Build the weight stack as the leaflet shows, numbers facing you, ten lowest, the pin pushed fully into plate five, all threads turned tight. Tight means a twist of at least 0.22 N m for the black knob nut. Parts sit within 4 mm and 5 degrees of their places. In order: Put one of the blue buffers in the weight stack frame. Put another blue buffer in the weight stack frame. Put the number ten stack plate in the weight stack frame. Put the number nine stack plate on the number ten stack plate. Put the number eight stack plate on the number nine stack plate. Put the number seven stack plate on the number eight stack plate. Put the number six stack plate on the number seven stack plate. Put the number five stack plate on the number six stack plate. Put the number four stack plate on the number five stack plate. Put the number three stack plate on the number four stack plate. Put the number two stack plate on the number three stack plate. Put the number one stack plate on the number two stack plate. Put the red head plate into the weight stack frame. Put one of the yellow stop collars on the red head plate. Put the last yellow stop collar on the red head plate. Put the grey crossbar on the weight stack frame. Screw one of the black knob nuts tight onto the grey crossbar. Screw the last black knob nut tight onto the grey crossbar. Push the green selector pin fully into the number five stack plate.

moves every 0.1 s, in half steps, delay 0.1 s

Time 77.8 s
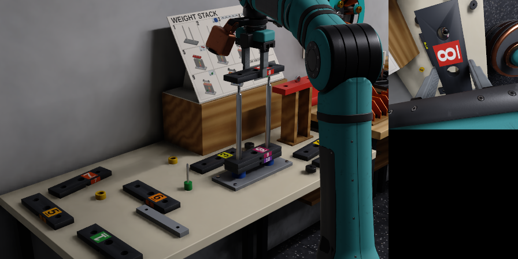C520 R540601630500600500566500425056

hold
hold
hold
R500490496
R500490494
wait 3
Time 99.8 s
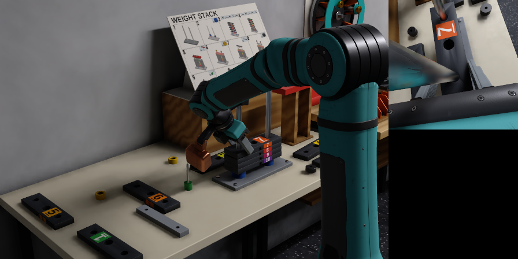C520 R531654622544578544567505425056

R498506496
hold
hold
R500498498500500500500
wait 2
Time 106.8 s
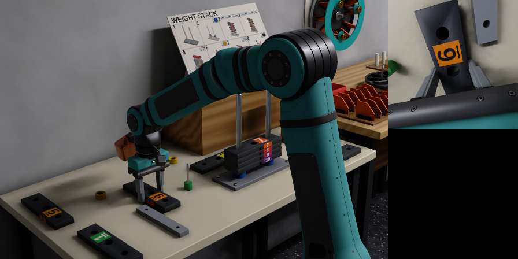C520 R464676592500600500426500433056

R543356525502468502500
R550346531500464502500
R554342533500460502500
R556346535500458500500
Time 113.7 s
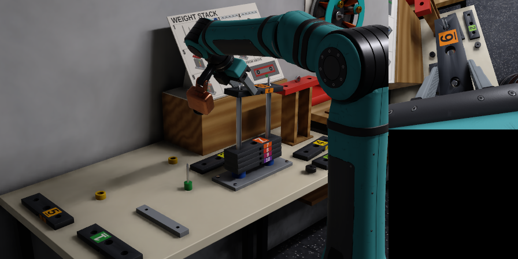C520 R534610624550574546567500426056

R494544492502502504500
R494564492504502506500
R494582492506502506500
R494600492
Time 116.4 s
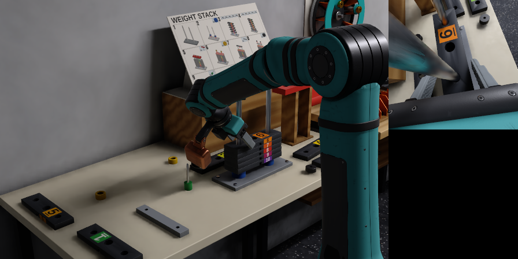C520 R531648622548574547566505425067

R383452445489538513500
R365458440489544515500
R355466437489548519500
R349480439489550519500
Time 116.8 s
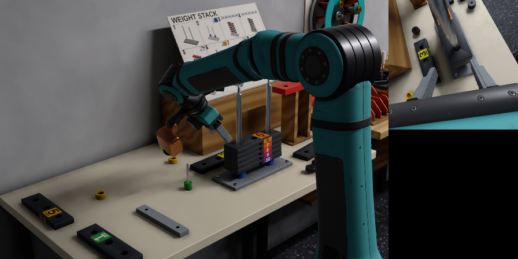C520 R513640613550580534550505414065

R345494441491552521500
R343510443491554523500
R343522443493554524500
R345530447495552524500
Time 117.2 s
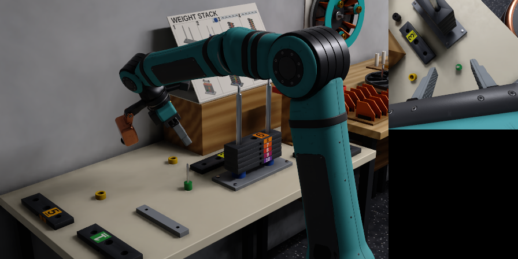C520 R486638603547587515522505403065

R345534447499552524500
R345536449500552526500
R343536449500552526500
R343536451502552526500
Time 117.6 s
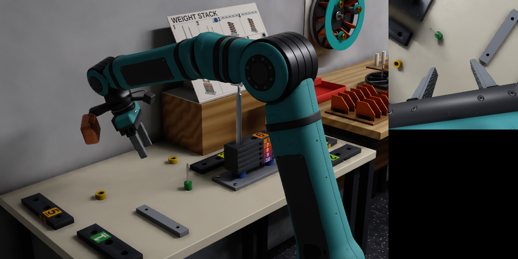C520 R460644594537593501490504401065

R343536451504552526500
R343538451506552526500
R345538449509552525500
R345538451511552525500
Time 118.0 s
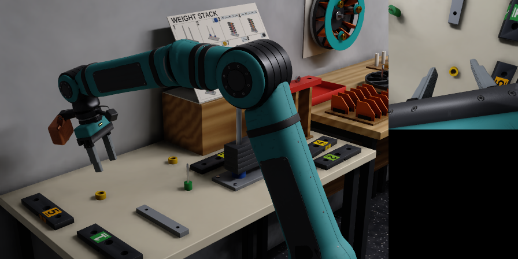C520 R433650585522597494460503408065

R349538451513550525500
R356534453513546523500
R382530463511538519500
R411522473509530515500
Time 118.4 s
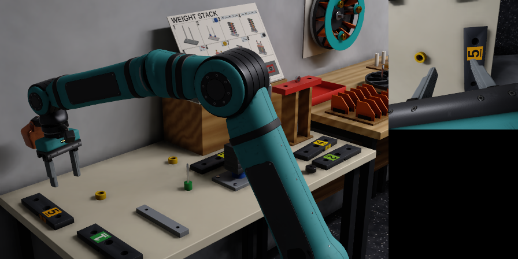C520 R406657577507600497435502424065

R449512485505518510500
hold
hold
hold
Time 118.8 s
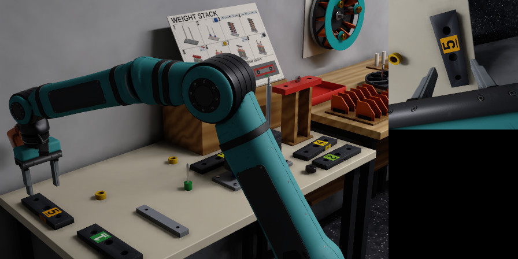C520 R395660574501600500425501434065

hold
hold
R504496500
hold
hold
R504496500
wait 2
R504524500
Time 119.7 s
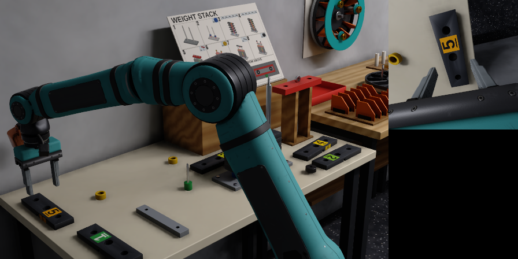C520 R395660574500600500425500434065

R504552500
R502576502
R502580502
R502566500
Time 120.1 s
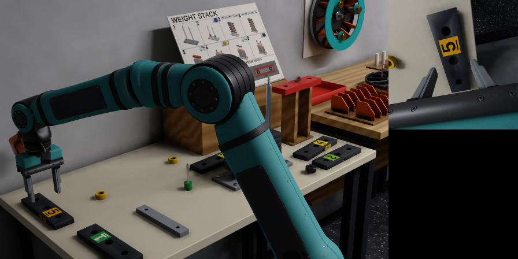C520 R395667574500600500425500434065

R504546498
R504522498
hold
hold
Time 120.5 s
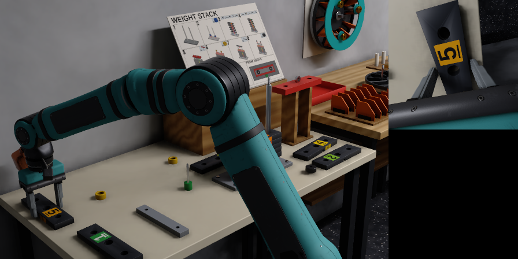C520 R395677574500600500425500434065

R500496500500500500460
R500496500500500500460
R502496500500500500460
R502496500502500500490
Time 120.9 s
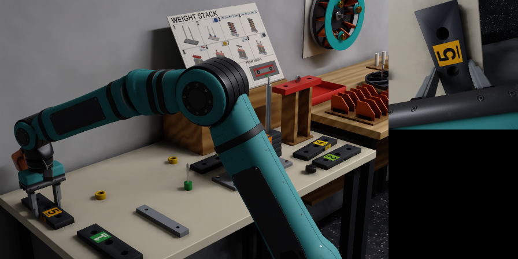C520 R395677574500600500425500434056

R502496500502500500490
R502496500500500500490
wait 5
R506474500
R514450505502496500500
R535418514502490502500
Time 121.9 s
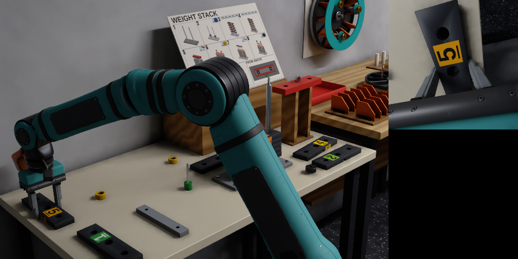C520 R395677574501600500425501433056

R561396524502482502500
R586380533502476502500
R598378540502472502500
R606378544502468502500
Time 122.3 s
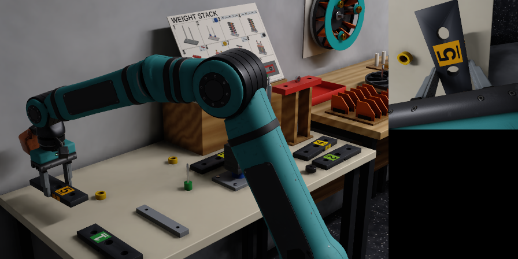C520 R406661578500600501433501426056

R608380544500468502500
R608382544500468502500
R608382544500468502500
R608382544502468502500
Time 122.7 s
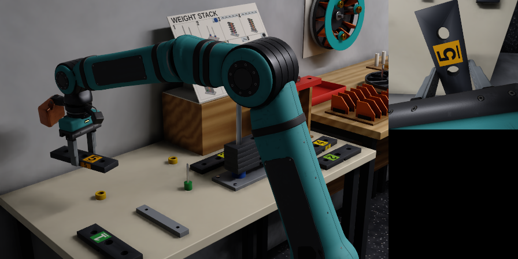C520 R423642586499600501449500414056

R610382545502468502500
R612384545502468502500
R614388545500466502500
R615392547500466500500
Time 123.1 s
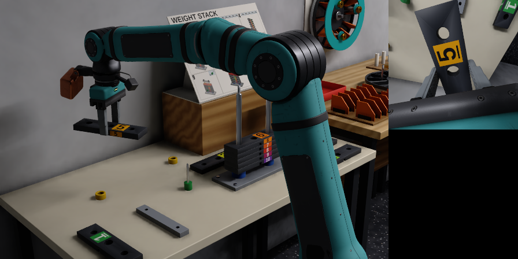C520 R442624593497600501467500406056

R619396547500466500500
R623404547500466500500
R627410548500464500500
R634416546500462500500
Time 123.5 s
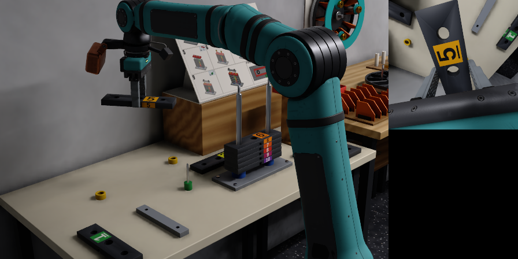C520 R462608602497600500488500401056

R635422548500462498500
R639428548502462498500
R641434548502462498500
R643440549500460496500
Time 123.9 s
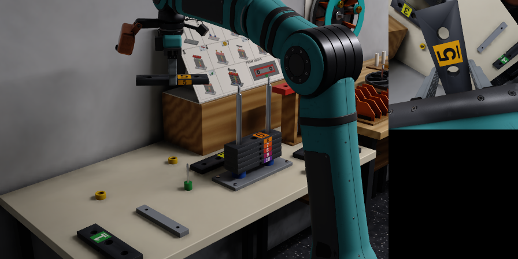C520 R485596610497600500511500401056

R644444547500460496500
R645446549500460496500
R646450547502460496500
R645468549502458496500
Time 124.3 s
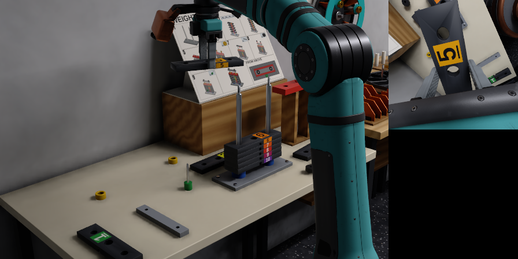C520 R509588618499600500535500406056

R641496548502456496500
R630530546500458498500
R610556539500462498500
R577566527500472500500
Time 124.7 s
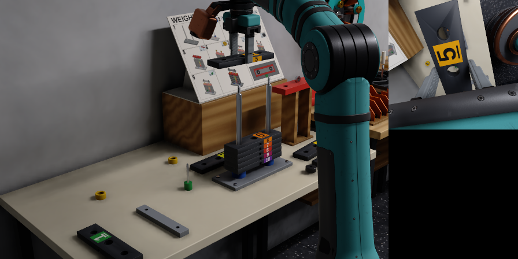C520 R533590627500600500558500419056

R545560515500482500500
R520536505
hold
hold
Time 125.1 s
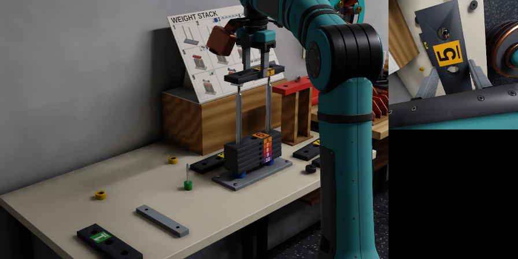C520 R541601630500600500566500425056

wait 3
R496490496
hold
R496490494
hold
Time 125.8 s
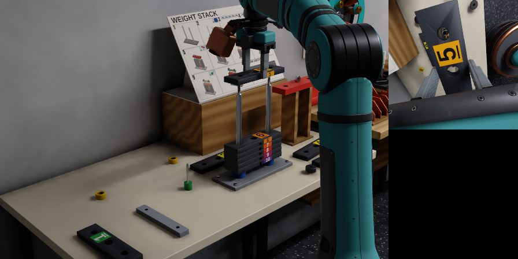C520 R540601630500600500566500425056

hold
hold
R500506498
R498520498
R498528498
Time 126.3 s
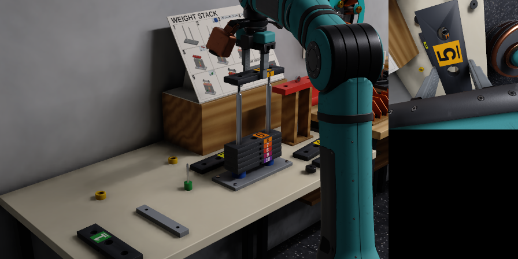C520 R540601630500600500566500425056

R496522496
R494516492
R493510490
R494508492
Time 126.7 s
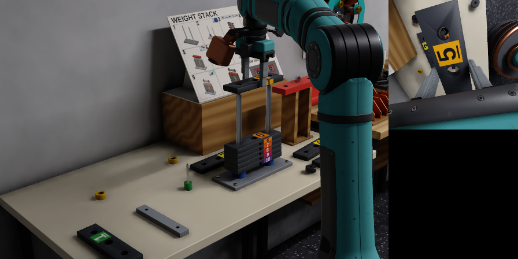C520 R540607630500600500566500425056

R496508494
R498504496
hold
hold
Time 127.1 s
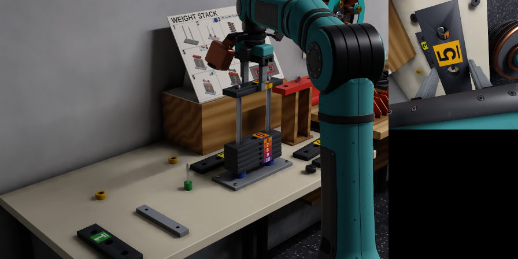C520 R539610629500600501566500425056

R498506496511500487512
R496504496526500471500
R494502494539500456500
R494496494547500447500
